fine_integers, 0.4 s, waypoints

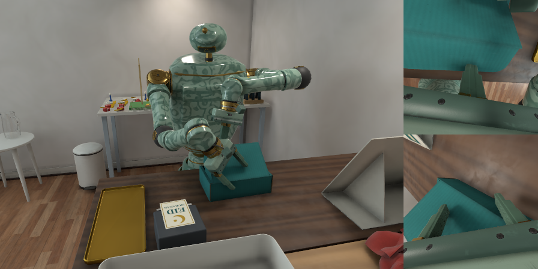R 631 -25 88, 2 64 -77, 53 -66 -53, 84. L 480 -34 149, 19 -22 -96, -6 -98 21, 0. Base. Camera 1374 -312 518, -92 20 -34, 22 98 0
63078,-2482,8797,-23706,-6763,-2729,8439,48029,-3355,14932,29093,-543,2914,0,0,0,0

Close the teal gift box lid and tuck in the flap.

63086,-2454,8602,-23733,-6809,-2725,8437,50479,-3457,12480,29250,-603,2725,0,-8,14,-2
